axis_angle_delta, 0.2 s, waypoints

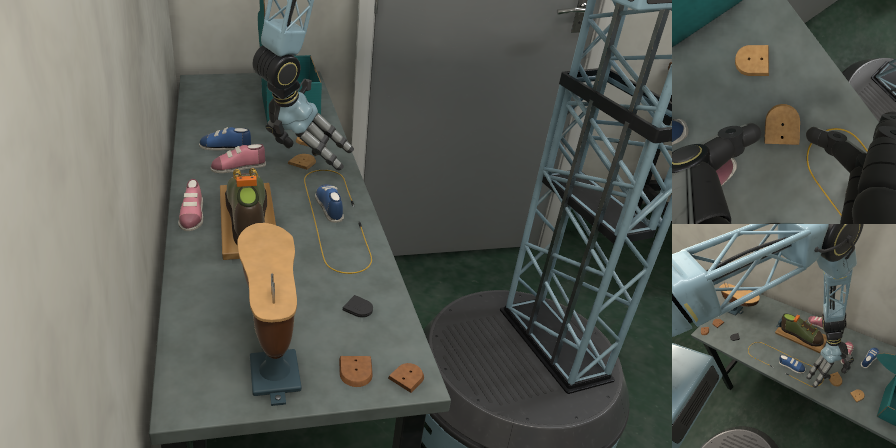R 547 -376 48, -30 -27 -91, -67 74 0, 58, tips 0 -42 165, 30 123 159, 0 39 168, -30 125 157. Camera 965 1057 818, -28 -78 -56, -95 32 4

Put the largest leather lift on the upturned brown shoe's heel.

position: -0.1 -0.1 -1.2; gripper: 5.8; thumb: 0.0 0.0 0.0; index: 0.0 0.3 -0.2; middle: 0.0 0.0 0.0; ring: 0.0 0.0 0.0
